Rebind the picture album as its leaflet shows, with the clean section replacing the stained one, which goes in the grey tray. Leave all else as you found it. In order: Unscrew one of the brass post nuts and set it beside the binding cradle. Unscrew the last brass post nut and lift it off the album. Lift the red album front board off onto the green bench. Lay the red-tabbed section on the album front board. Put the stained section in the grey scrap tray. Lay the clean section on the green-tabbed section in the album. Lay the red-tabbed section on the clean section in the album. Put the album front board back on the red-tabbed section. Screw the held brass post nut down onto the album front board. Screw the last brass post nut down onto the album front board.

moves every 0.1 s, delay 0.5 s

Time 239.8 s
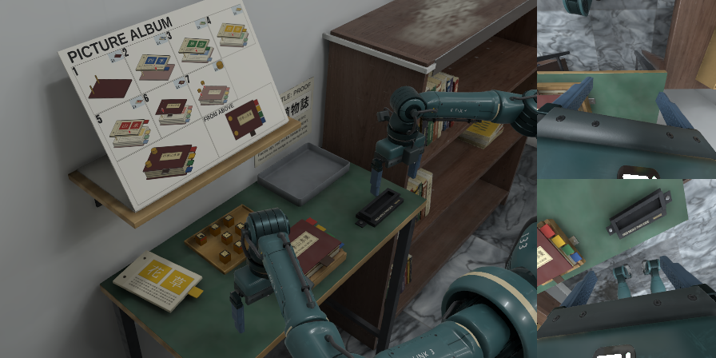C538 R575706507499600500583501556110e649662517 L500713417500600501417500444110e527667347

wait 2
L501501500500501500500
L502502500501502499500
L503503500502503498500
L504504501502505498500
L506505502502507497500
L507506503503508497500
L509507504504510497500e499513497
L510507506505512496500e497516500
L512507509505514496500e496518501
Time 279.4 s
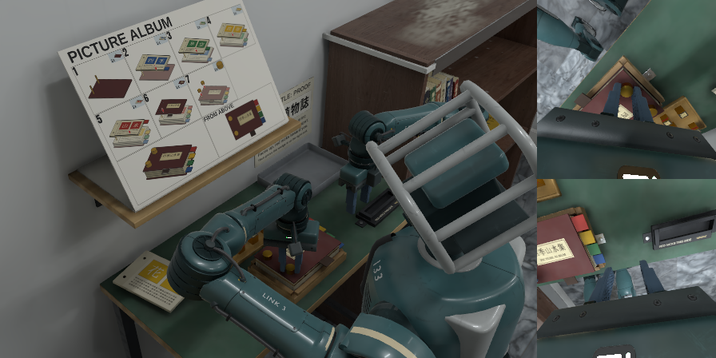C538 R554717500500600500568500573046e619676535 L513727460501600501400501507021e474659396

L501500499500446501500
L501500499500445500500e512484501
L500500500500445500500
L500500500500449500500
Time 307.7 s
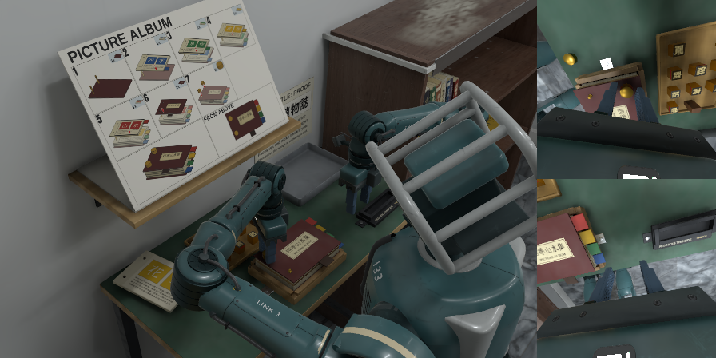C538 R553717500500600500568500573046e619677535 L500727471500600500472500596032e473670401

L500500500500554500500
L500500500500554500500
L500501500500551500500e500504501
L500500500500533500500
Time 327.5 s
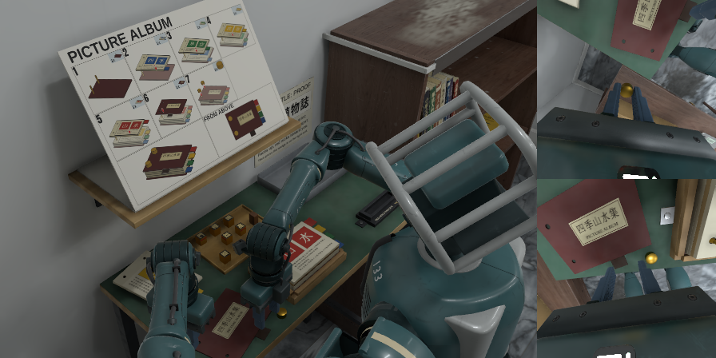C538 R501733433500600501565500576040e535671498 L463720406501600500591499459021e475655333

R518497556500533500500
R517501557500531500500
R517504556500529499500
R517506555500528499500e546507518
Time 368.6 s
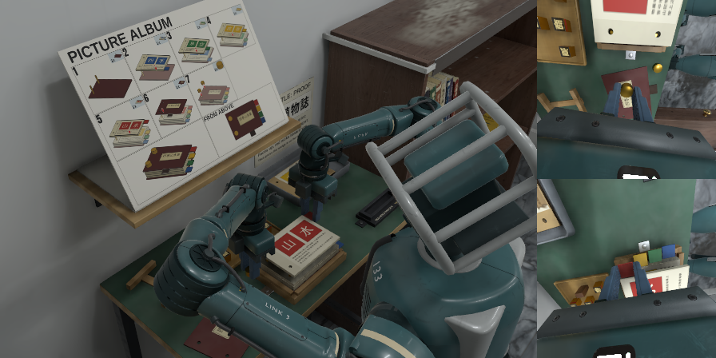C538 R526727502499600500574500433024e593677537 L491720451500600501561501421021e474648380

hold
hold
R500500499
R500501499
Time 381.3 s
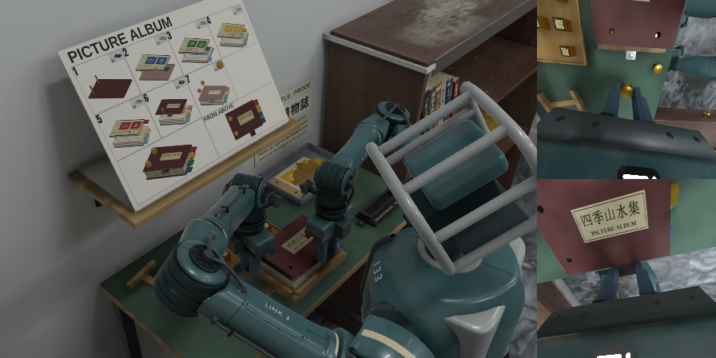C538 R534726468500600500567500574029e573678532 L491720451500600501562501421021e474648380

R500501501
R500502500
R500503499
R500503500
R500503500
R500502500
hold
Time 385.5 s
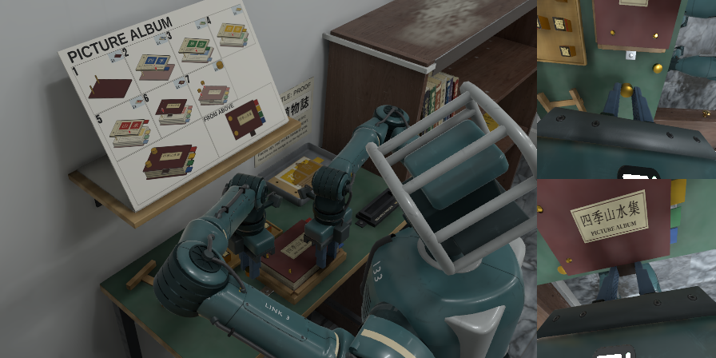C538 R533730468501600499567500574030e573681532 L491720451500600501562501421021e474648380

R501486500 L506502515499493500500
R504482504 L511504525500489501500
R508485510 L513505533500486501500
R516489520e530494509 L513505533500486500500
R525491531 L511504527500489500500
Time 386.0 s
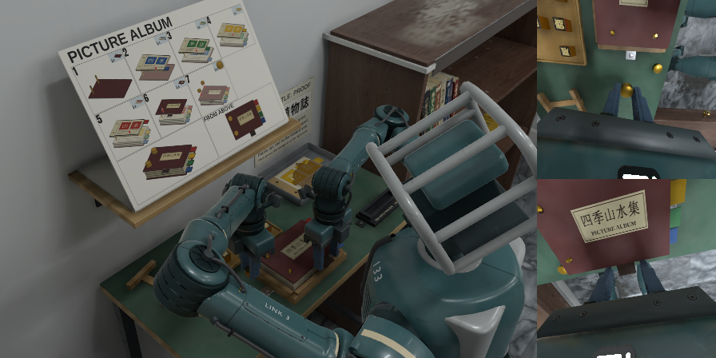C538 R533730468502600499567500574046e573681532 L491720451500600501562501421021e474648380

R532492537 L507502517500493500500
R535494541501501501500 L503501508
R531495536
R524496528
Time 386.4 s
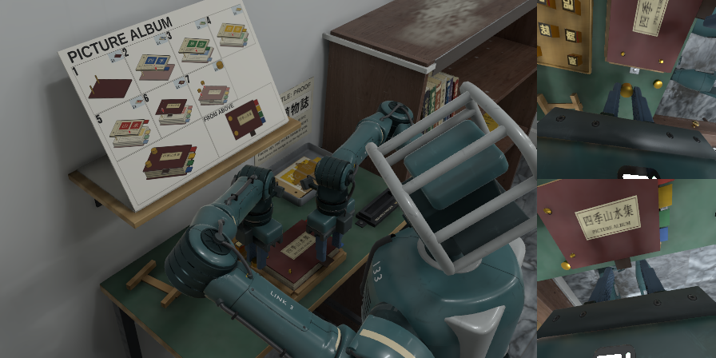C538 R535723469501600499567500574046e576678533 L495721461500600500573500431021e477648391

R514498517
R506499507
hold
R500500500
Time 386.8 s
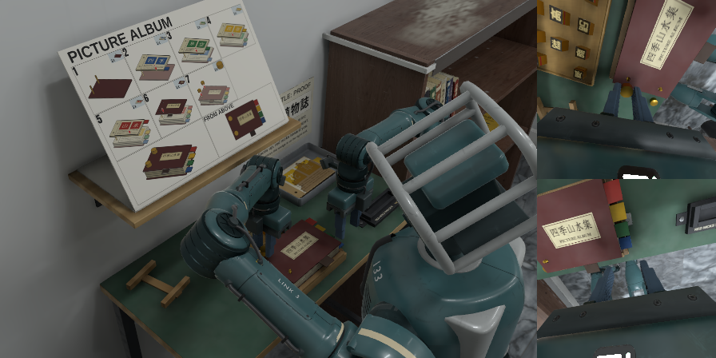C538 R548720485500600499568500574046e600679537 L499723469500600499580499440021e481649399

hold
hold
hold
hold
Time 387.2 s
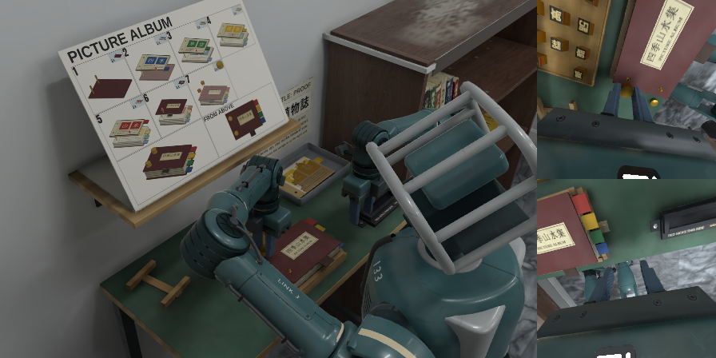C538 R555719493500600499568500574046e614681536 L499723469500600499580500440021e481649399

L503502503
L505505505
L505507505
L503507502
L501504501
L500501500
hold
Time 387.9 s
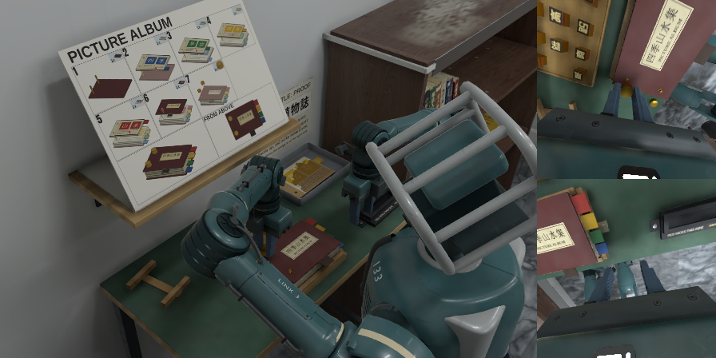C538 R555719493500600500568500574046e614681536 L499723470500600499580500440021e481650399

hold
L500500500
L500501500
L500502500e502497501
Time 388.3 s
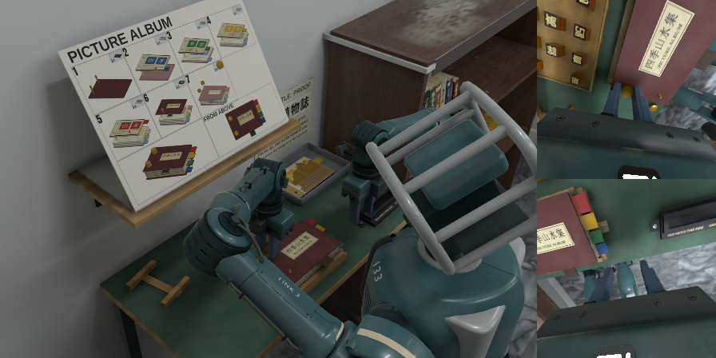C538 R555719493500600500568500574046e614681536 L500726471500600499580500440021e481651401

L500503500
L500503500
L500504500
hold
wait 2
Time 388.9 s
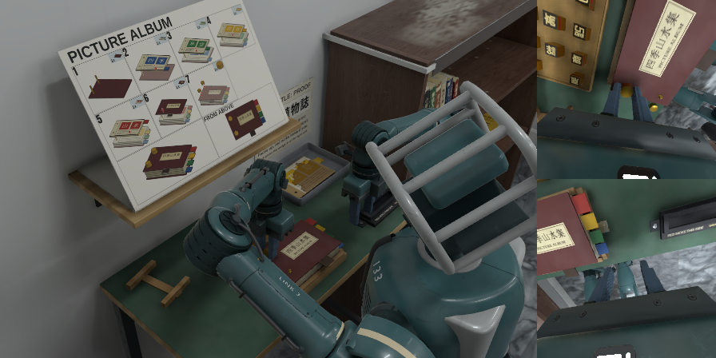C538 R555719493500600500568500574046e614681536 L500726471500600499580500440021e481650401

L500501500500504500500
L500501500500512500500
L500501500500530500500
L500501500500546500500
L500501500500554500500e493512499
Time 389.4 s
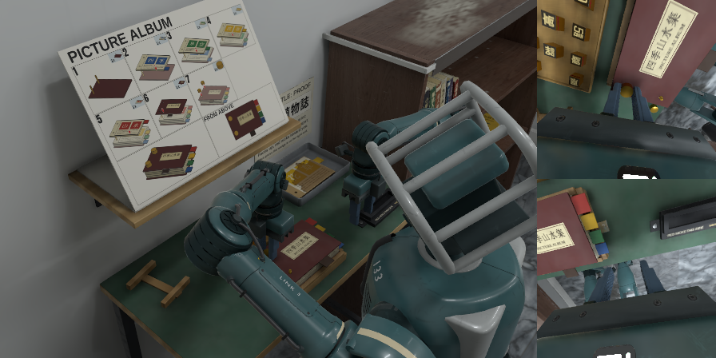C538 R555719493500600500568500574046e614681536 L500727471500600500580500440021e482651402

L500501500500556500500
L500501499500556500500e494512499
L500501499500557499500
L500501499499557499500e495510499
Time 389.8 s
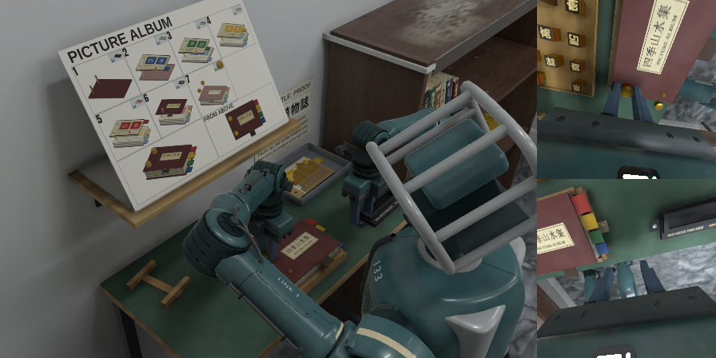C538 R555719493500600500568500574046e614681536 L500727471500600500565500424021e480652402

L500501499499556500500
L500501499500556500500
L500501499500556500500e495511499
L500501499499556500500
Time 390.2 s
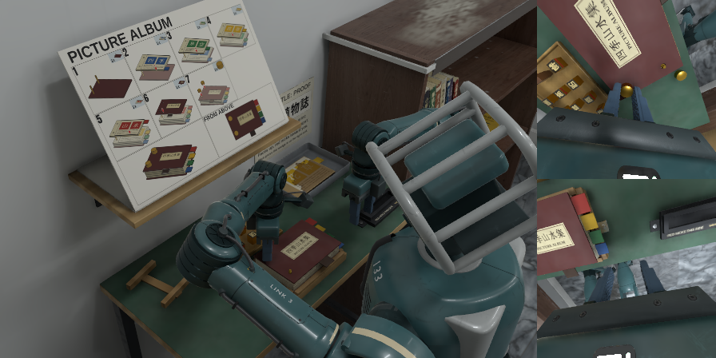C538 R555719493500600500568500574046e614681536 L500727471499600500491500400021e477657401

L500501499499556500500
L500501499499555500500e497509499
L500501499500556500500
L500501499499556499500e498507500
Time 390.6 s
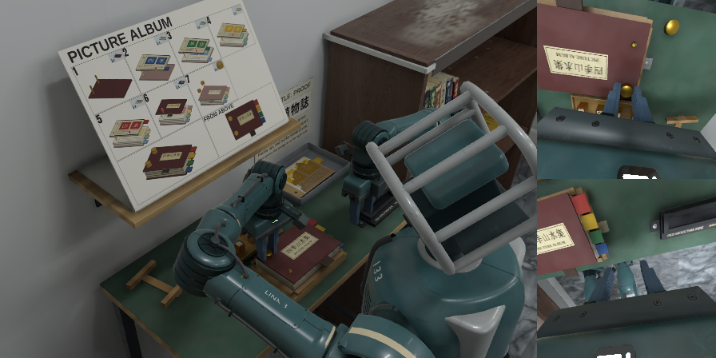C538 R555719493500600500568500574046e614681536 L500727471500600501420500440021e475662401

L500501499499556499500
L500501499500556500500
L500501499500556500500e498507499
L500501499499555500500
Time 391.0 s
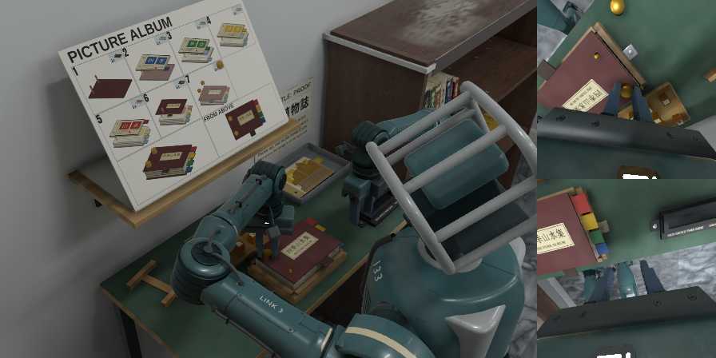C538 R555719493500600500568500574046e614681536 L500727471500600501402500518021e474666401

L500501499499555500500
L500502499500555499500e499506501
L500502499500556499500
L500502500500555500500
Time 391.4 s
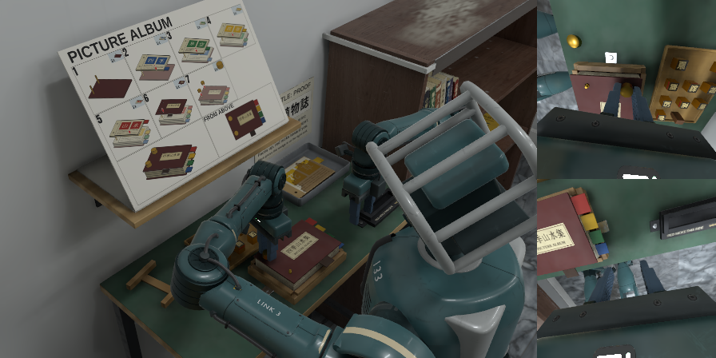C538 R555719493500600500568500574046e614681536 L500727471500600501447500585021e473670401

L500502500500555500500e500505502
L500502500500555500500
L500502500500553500500
L500502500499533500500
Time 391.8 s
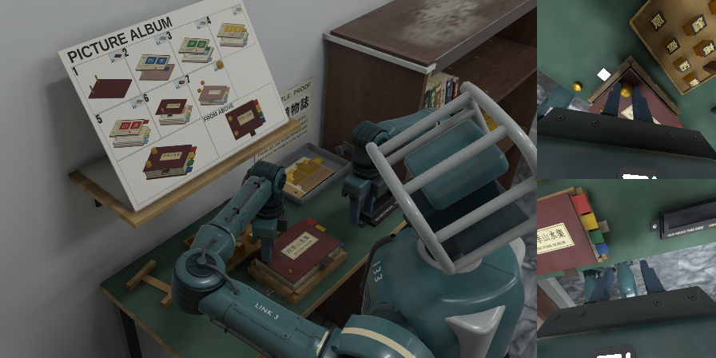C538 R555719493500600500568500574046e614681536 L500727471501600500527500596021e472673401

L500502500499512500500
hold
hold
L500500500500500500500
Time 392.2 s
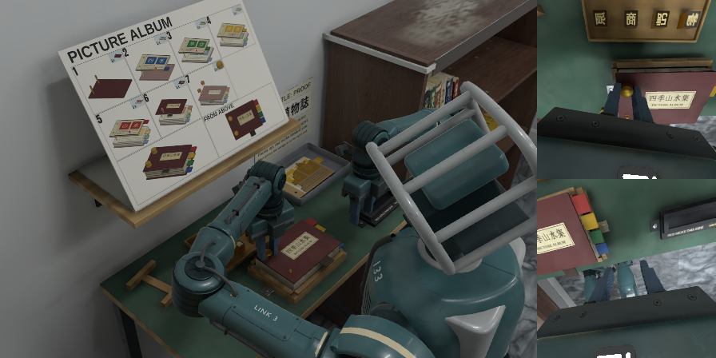C538 R555719493500600500568500574046e614681536 L500727471500600500589500546021e472675401

hold
hold
hold
L500501500500494500511
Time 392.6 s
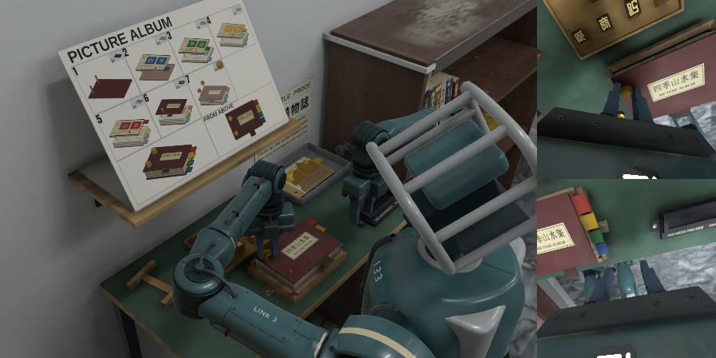C538 R555719493500600500568500574046e614681536 L500727471500600499598500518021e472676402

L500501500500486500500
L500501500500470500500
L500501500500454500500
L500500500500447500500e500494498
L500500500500445500500
L500499500500444501500
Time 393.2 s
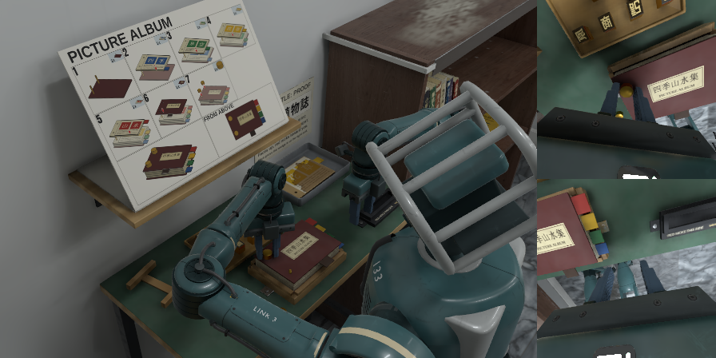C538 R555719493500600500568500574046e614681536 L500727471500600499597500523030e472676402

L500500500500445501500e501494500
L500500501500444501500
L500500500500444500500e501493499
L500500500500445500500
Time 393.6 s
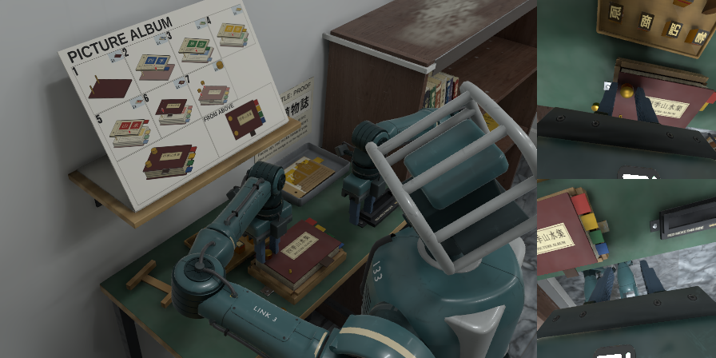C538 R555719493500600500568500574046e614681536 L500728471501600500561500579032e472675401

L500500500500445500500
L500500500500445500500e502492501
L500500500500445501500
L500500500500444501500
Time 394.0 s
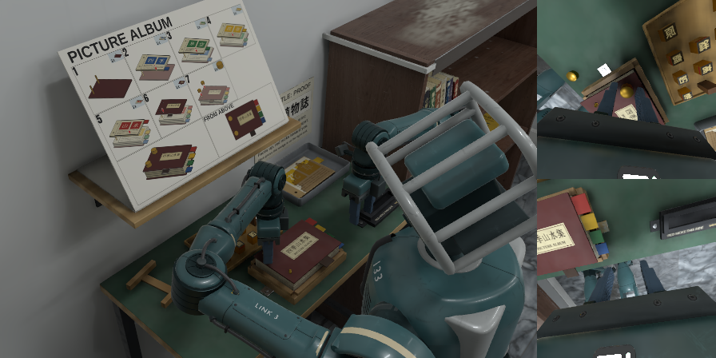C538 R555719493500600500568500574046e614681536 L500728471500600500483500599032e472673401

L500501500500445500500e502492499
L500500500500444500500
L500499500500445500500
L500500500500445500500e503491500
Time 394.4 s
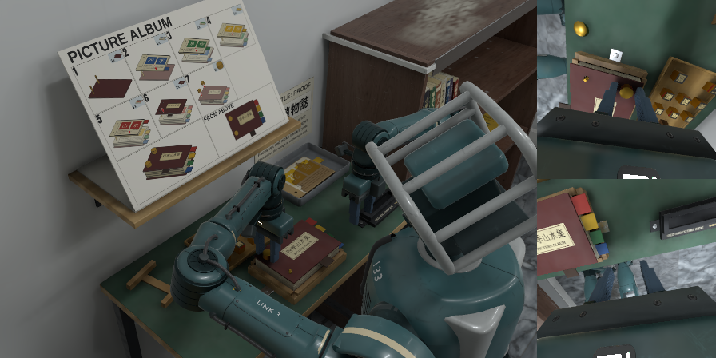C538 R555719493500600500568500574046e614681536 L500727471500600500416500554032e473670401

L499500500500445501500
L500500500500444501500
L500500500500444500500e503490499
L500500500501445500500
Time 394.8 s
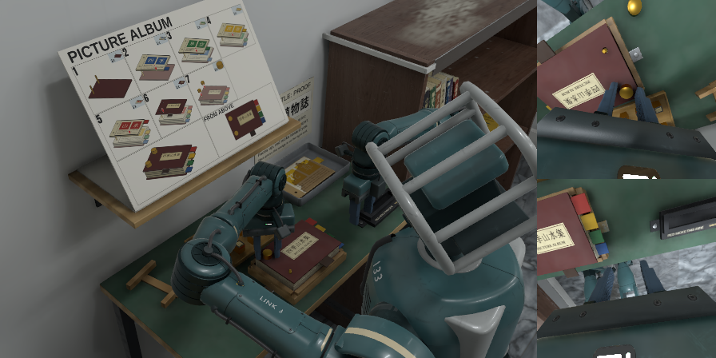C538 R555719493500600500568500574046e614681536 L500728471500600500403500475032e474667401

L500499500501445501500
L501500500500445500500e506488501
L500500500500445500500
L500499500500445500500
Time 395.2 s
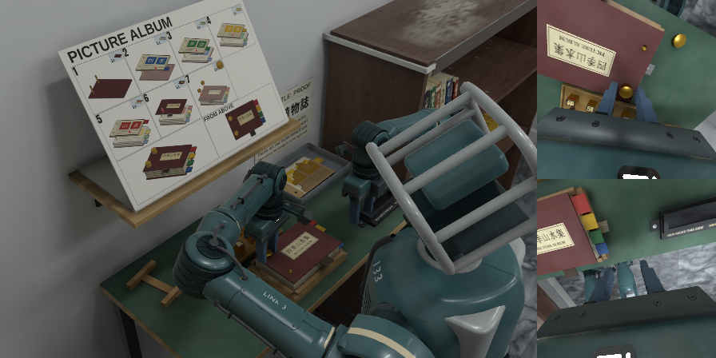C538 R555719493500600500568500574046e614681536 L500728471499600500453499412032e475663401

L500500500500449500500
L499500500500467500500e505492501
L500500500500488500500
hold
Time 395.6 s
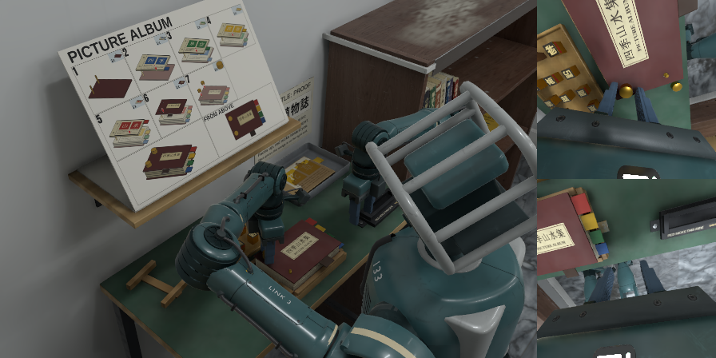C538 R555719493500600500568500574046e614681536 L500728471500600500533500406032e477658401

hold
L500500500500505500468
L500500500500513500500
L500500500500530500500
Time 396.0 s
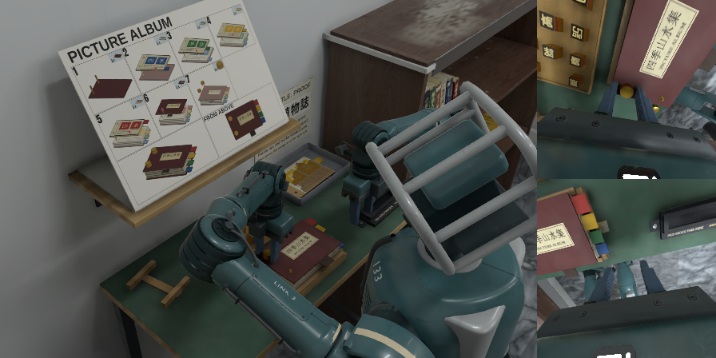C538 R555719493500600500568500574046e614681536 L500727471500600499580500440032e479654402

L500500500500546500500
L500500500500554500500e494510499
L500500500500555500500
L500500500500555499500
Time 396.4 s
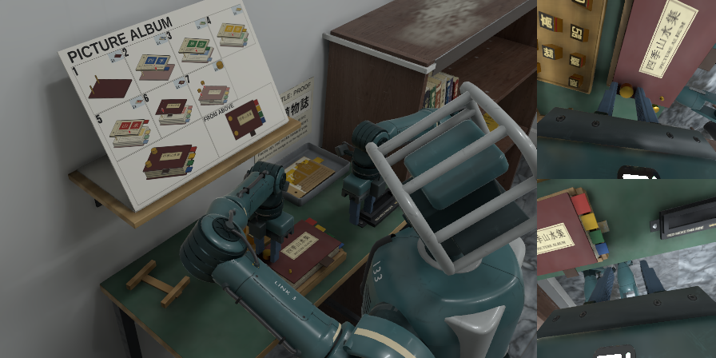C538 R555719493500600500568500574046e614681536 L500728471500600499577500437028e479654402

L500500500500556499500e496509499
L500500499500555500500
L500500499500555500500
L500500499499556500500
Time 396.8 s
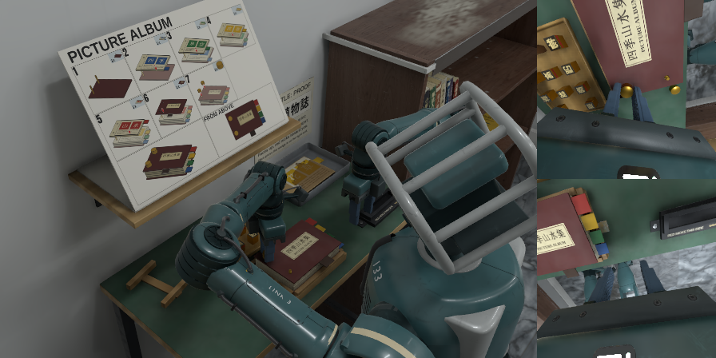C538 R555719493500600500568500574046e614681536 L500728471499600500520500402021e477658401

L500500499499555500500e497508499
L500501499500555499500
L500501499500556500500e498507500
L500501499499556500500
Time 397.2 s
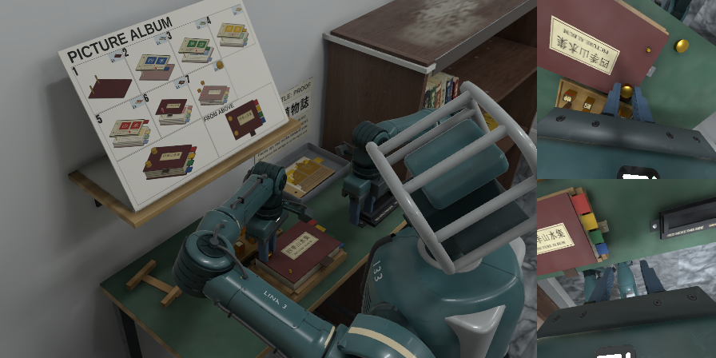C538 R555719493500600500568500574046e614681536 L500728471499600501442500419021e475662401

L500501499499555500500
L500501499499555500500e498507500
L500501499500555499500
L500501499500556499500
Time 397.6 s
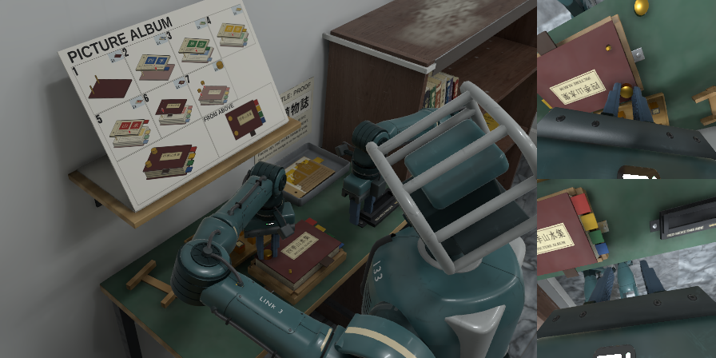C538 R555719493500600500568500574046e614681536 L500728471500600501401500488021e474667401

L500501499499555500500e500505502
L500501499499556500500
L500501499499555500500
L500501499499555500500e500504501
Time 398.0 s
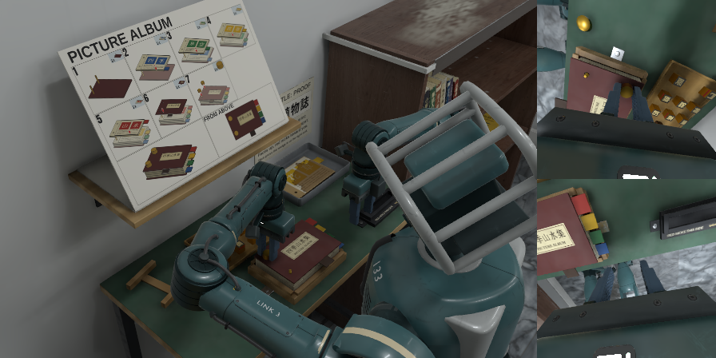C538 R555719493500600500568500574046e614681536 L500728471500600501424499565021e473670401

L500501500500555500500
L500501500499555500500
L500501500499555500500e500504501
L500501500500555499500
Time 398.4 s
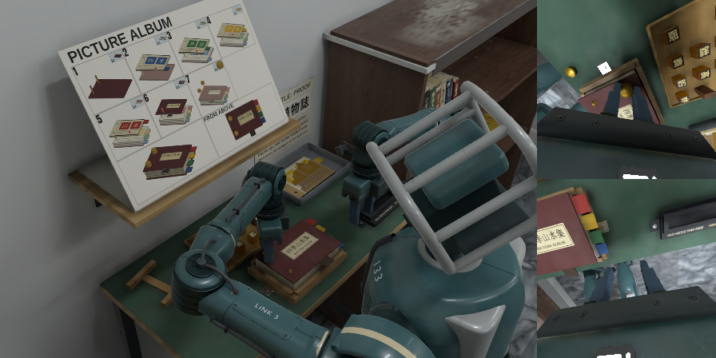C538 R555719493500600500568500574046e614681536 L500728471500600500496500600021e472673401

L500501500500552499500
L500501500500533500500
hold
hold
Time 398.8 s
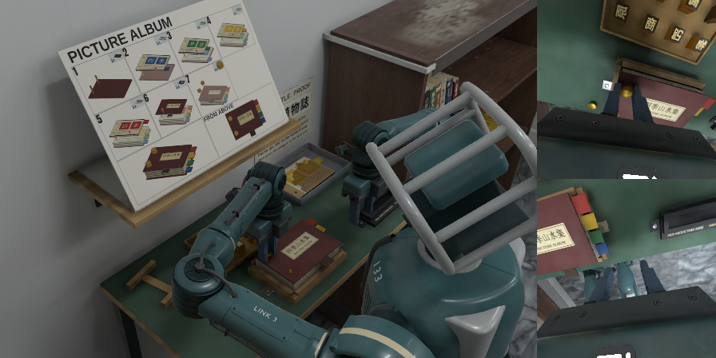C538 R555719493500600500568500574046e614681536 L500728471500600500571500571021e472676401

hold
L500501500500495500511
L500501500500487500500e500496499
L500500500500470500500
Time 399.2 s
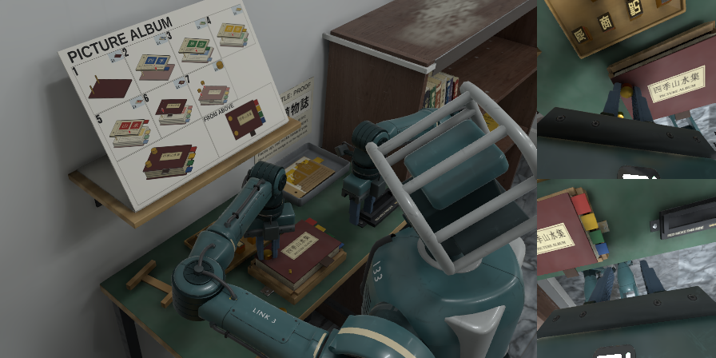C538 R555719493500600500568500574046e614681536 L500728471500600500598500518021e472677402

L500499500500454500500
L500500501500446500500e500495498
L500500501500444500500
L500499500500444501500
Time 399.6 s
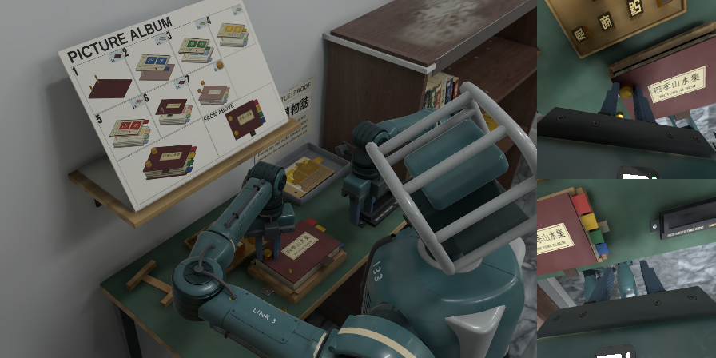C538 R555719493500600500568500574046e614681536 L500728471500600499597500523030e472677402

L500499500500444501500e501494500
L500500500500444500500
L500500500500444500500e501493499
L500500500500444500500
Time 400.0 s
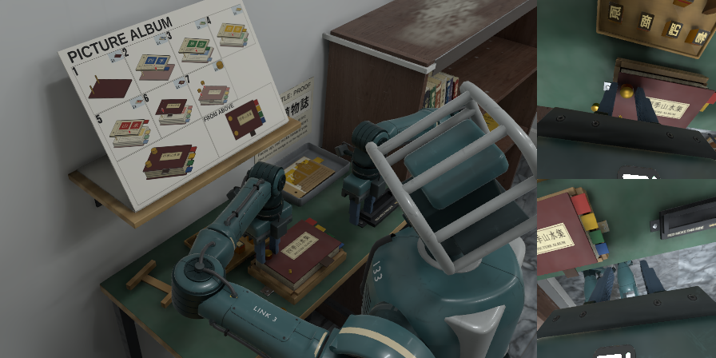C538 R555719493500600500568500574046e614681536 L500728471501600500562500579032e472676401

L500499500500444501500
L500500500500444500500e501492499
L500500500500444500500
L500500500500445500500
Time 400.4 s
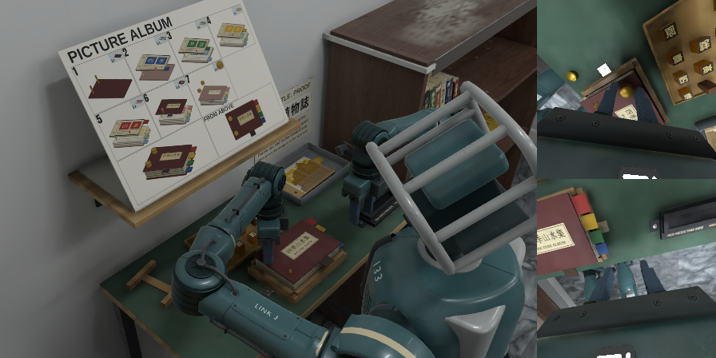C538 R555719493500600500568500574046e614681536 L500728471501600500483500599032e472673401

L500500500500445500500e502493500
L500500500500445501500
L500500500500445501500e503490500
L500500500500445500500
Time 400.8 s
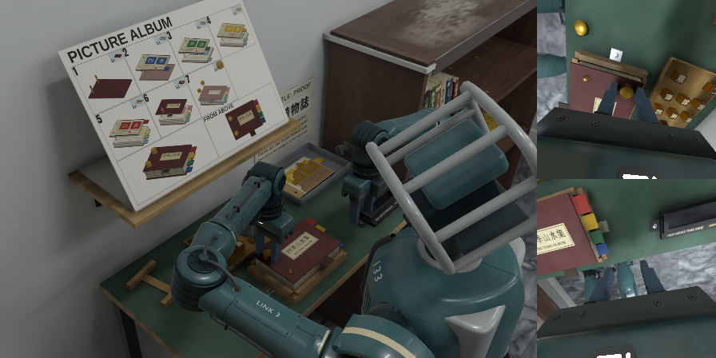C538 R555719493500600500568500574046e614681536 L500728471500600500416500554032e473670401

L500500500500445500500
L500500500500444500500e504490501
L500500500500444500500
L499499500500445501500
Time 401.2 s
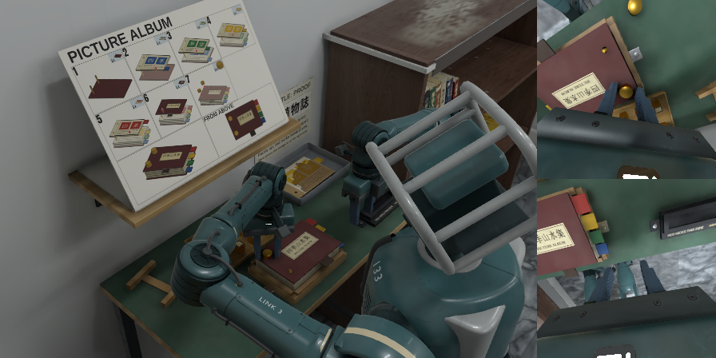C538 R555719493500600500568500574046e614681536 L500728471499600500403499475032e474667401

L500500500500445500500e505489501
L500500500500445500500
L500499500501445501500
L500499500500444501500e506487500
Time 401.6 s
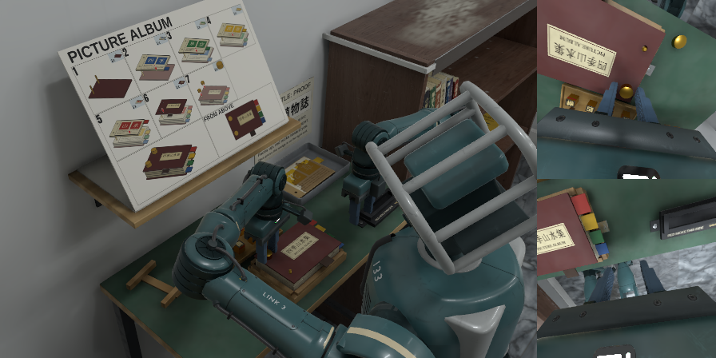C538 R555719493500600500568500574046e614681536 L500728471500600500454500411032e475663401

L500500500500448500500
L500500500500467500500
hold
L500500500500498500500
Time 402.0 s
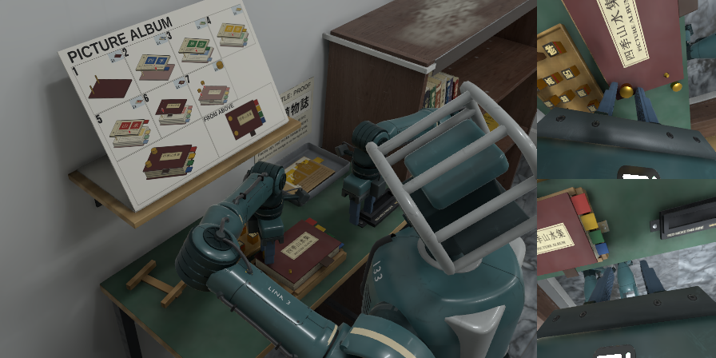C538 R555719493500600500568500574046e614681536 L500728471500600499533500406032e477659401

hold
hold
L500500500500505500468
L500500500500513500500
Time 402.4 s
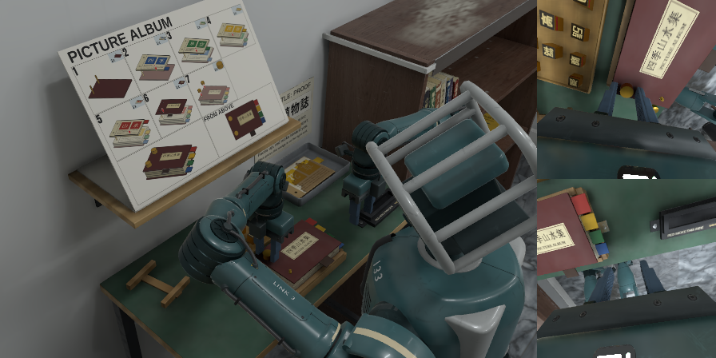C538 R555719493500600500568500574046e614681536 L500728471500600499581500441032e479655402

L500500500500530500500
L500500500500546500500e496508499
L500500500500554500500
L500500500500555499500
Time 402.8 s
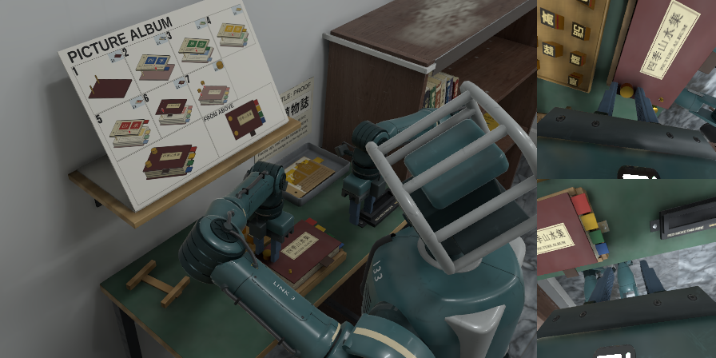C538 R555719493500600500568500574046e614681536 L500728471500600499581500441031e479655402

L500500500500555499500e495510499
L500500500500555500500
L500500500500556500500
L500500499500556499500e496509499
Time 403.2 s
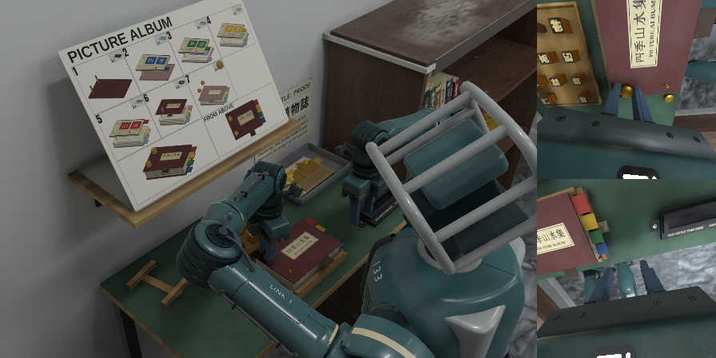C538 R555719493500600500568500574046e614681536 L500728471499600500541500409021e478657401

L500500499500556499500
R500500500 L500500499500555500500
L500500499500555500500e498507500
L500500499500555500500
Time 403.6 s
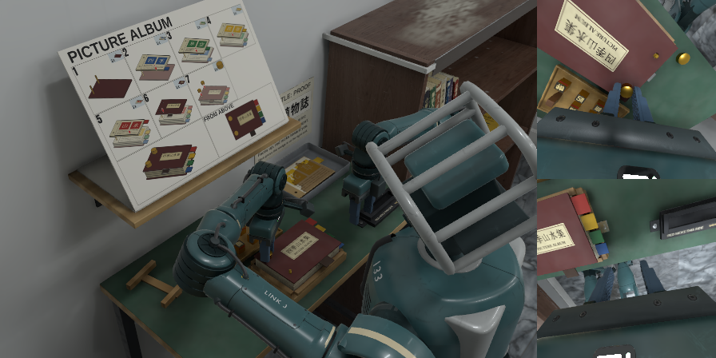C538 R555719493500600500568500574046e614681536 L500728471499600500461500408021e475662401

L500500499499556500500
L500500499499556500500e498507500
L500500499499555499500
L500500499500555499500e499505501
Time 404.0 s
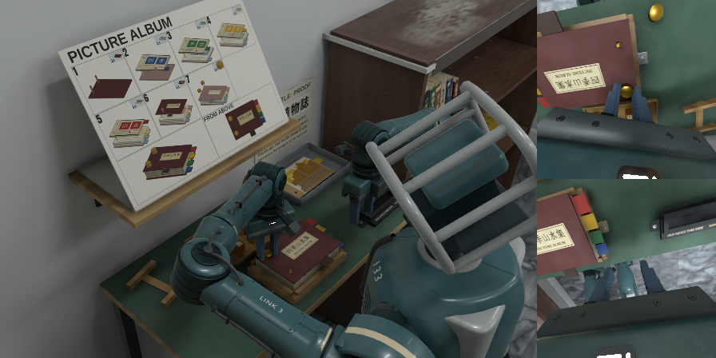C538 R555719493500600500568500574046e614681536 L500728471500600501406500467021e474666401

L500500499500556500500
L500500499500555500500
L500500499500556500500
L500500499500555500500e500504502
